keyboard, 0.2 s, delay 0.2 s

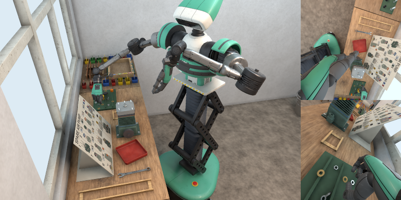R -392 1020 1500, 1 100 -1, 5 -1 -100, 18, tips 17 23 107, 17 68 108, 6 43 74, -10 40 66, -22 38 59. L -24 602 1065, -82 41 39, -34 -91 24, 10, tips 69 -88 87, 29 -109 120, 5 -116 127, -18 -110 121, -41 -93 104. Base. Camera 1057, -2 56 83, 100 4 0

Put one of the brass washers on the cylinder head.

R> f11 x7 thumb 0 1 0 index 0 0 1 L> x1
